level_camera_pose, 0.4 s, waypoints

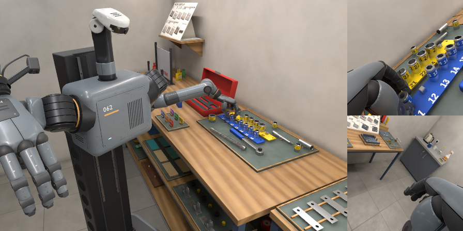R -224 254 319, 0 100 0, 75 0 -66, 96, tips 17 -13 122, 29 106 123, 6 107 125, -18 107 121. L 311 604 1269, 18 97 -17, -98 18 -3, 15, tips 19 -35 122, 25 -67 125, 6 -67 124, -14 -43 56. Base. Camera 1453, -1 42 91, 100 2 0
R444563330500600500575500434096t500500500i500500500m500500500r500500500 L578651567518597483402518497015t500500500i500500500m500500500r500500500 B500500500

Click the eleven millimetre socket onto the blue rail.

R444564330500600500575500434096 L578651567517597483401517498029t499510500i500495499m500493500r500501504 B500500501
